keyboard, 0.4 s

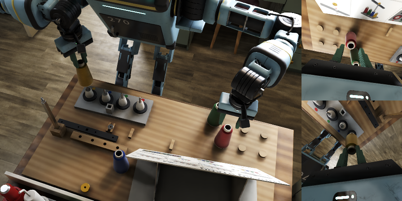R -249 732 692, 0 100 0, -74 0 -67, 25. L 266 812 490, -2 100 0, -96 -2 28, 45. Base. Camera 966, 0 81 58, 100 0 0

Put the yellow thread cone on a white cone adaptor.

R> f4 w1 x25
